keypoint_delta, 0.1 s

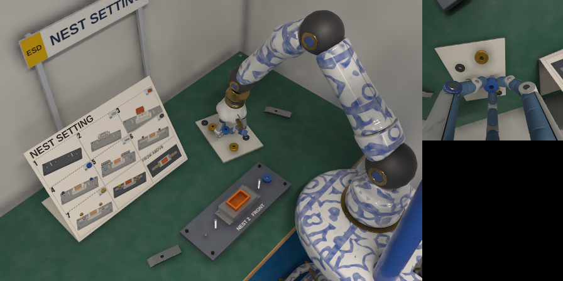R 41 1133 1048, -16 97 16, -97 -18 15, 21, tips 0 -20 146, 15 8 147, -16 9 146. Base. Camera 1214, 0 75 66, 100 0 0

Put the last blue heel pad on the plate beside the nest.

R507487446454489522484487517t500515493i479488488m520489489 B500500500
